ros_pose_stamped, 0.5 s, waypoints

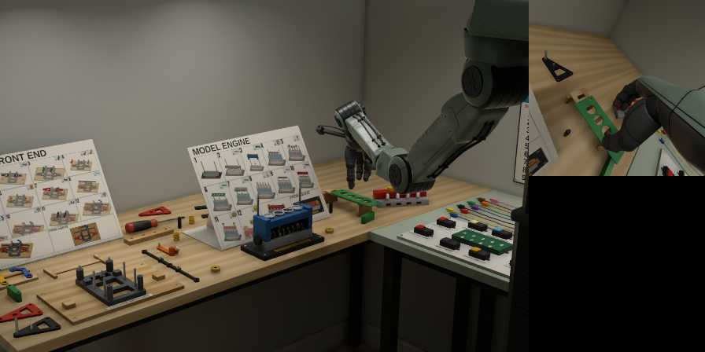R 743 -293 928, 0 -1 -100, 37 -93 1, 69, tips 20 12 149, 31 100 150, 8 101 150, -13 49 80. Base. Camera -873 1419 1648, 74 -61 -29, -64 -77 0
pose: {position: {x: 0.7426, y: -0.2928, z: 0.9281}, orientation: {x: 0.982, y: 0.189, z: 0.001, w: 0.004}}
gripper: {position: 0.0693}
thumb: {thumb_x: 0.0197, thumb_y: 0.0119, thumb_z: 0.1488}
index: {index_x: 0.0308, index_y: 0.1000, index_z: 0.1501}
middle: {middle_x: 0.0083, middle_y: 0.1005, middle_z: 0.1497}
ring: {ring_x: -0.0133, ring_y: 0.0487, ring_z: 0.0797}
base: {forward: 0.0000, left: 0.0000, turn_left: 0.000}

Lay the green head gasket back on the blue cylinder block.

pose: {position: {x: 0.7483, y: -0.2926, z: 0.9071}, orientation: {x: 1.000, y: -0.011, z: 0.001, w: 0.008}}
gripper: {position: 0.0697}
thumb: {thumb_x: 0.0199, thumb_y: 0.0116, thumb_z: 0.1488}
index: {index_x: 0.0308, index_y: 0.1002, index_z: 0.1501}
middle: {middle_x: 0.0083, middle_y: 0.1007, middle_z: 0.1498}
ring: {ring_x: -0.0133, ring_y: 0.0486, ring_z: 0.0802}
base: {forward: -0.0001, left: 0.0000, turn_left: 0.000}
